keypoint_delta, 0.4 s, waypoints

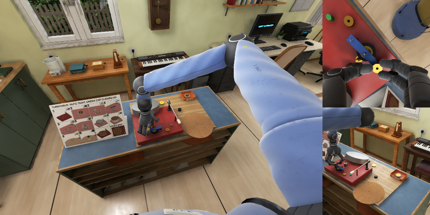R -90 734 501, 0 100 1, -47 1 -88, 13, tips 0 -19 158, 15 17 159, -15 16 159. Base. Head -7 46. Camera 1685, 0 72 69, 100 0 0

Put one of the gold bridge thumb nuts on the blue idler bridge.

R502500500504500475497500521t500504498i500496498m500496499 B500500500
